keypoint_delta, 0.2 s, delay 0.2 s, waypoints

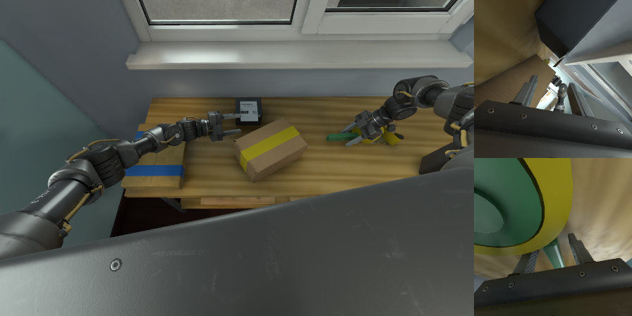R 490 670 448, -43 90 -3, 7 0 -100, 56. L 4 597 469, 95 16 27, 0 -86 50, 56. Base. Camera 691, 0 89 46, 100 0 0

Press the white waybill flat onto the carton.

R499475499502500502502501502 L510502514499499501500499500 B500500500
